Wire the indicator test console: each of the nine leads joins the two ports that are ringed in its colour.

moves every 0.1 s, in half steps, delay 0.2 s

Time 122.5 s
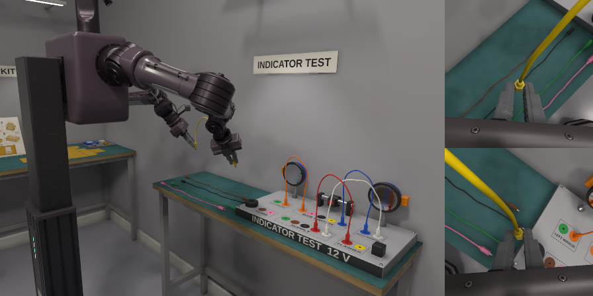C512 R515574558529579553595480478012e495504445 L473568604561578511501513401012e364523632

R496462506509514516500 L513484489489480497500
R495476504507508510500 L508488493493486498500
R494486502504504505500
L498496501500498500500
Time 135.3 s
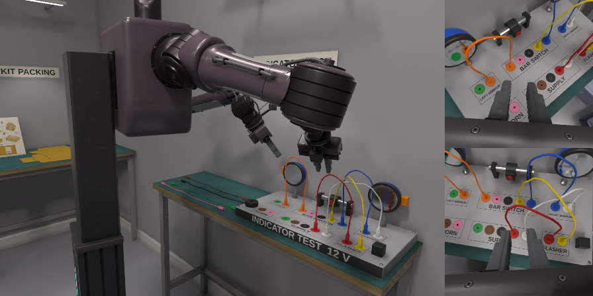C512 R574564489533579552584500446019e532503379 L548563537562579501502500400020e448526583

B469560525
B469560526
B469559526
B469558525
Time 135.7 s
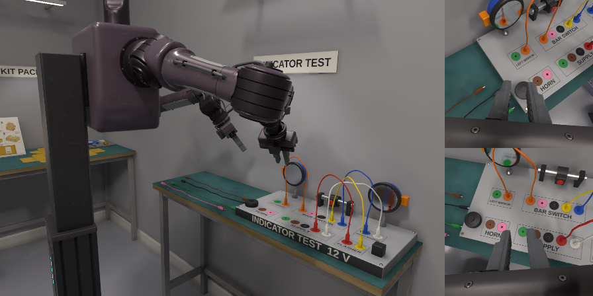C512 R550563511530579554588500452019e518503396 L520563557562579505509500400020e423526595

B471556523
B474552521
B476547520
B479541518
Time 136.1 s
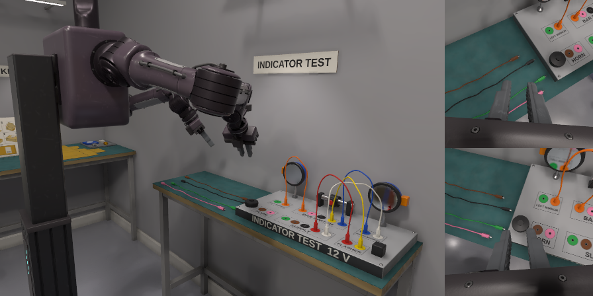C512 R522563534526579556591500459019e498503417 L489563577561579510516500401020e388526608

B482535515
B486528511
B490520508
B494512505
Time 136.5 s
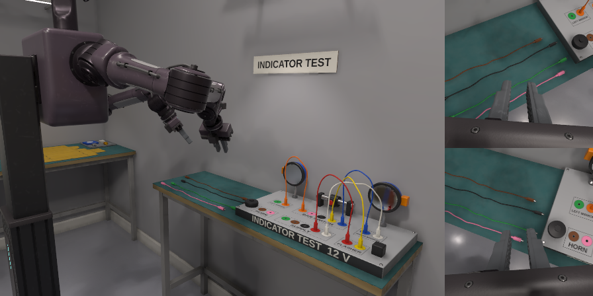C512 R500563549523579557593500464019e480503434 L464563591560579513522500402020e358526617

hold
hold
hold
hold
